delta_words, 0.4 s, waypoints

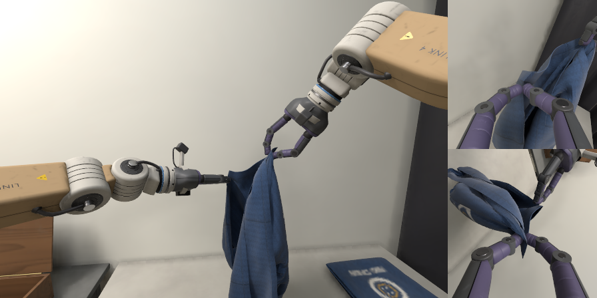R 121 81 458, -50 76 42, -68 -64 36, 0, tips 0 -7 147, 0 9 148. L -1 164 489, 80 20 57, 60 -32 -73, 0, tips 0 8 148, 0 -7 148. Base. Head -6 9. Camera 633, 0 16 99, 100 0 0

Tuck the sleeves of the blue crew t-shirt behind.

R right 0t500533478i500454464 L right 1 away 1t500465477i500547463
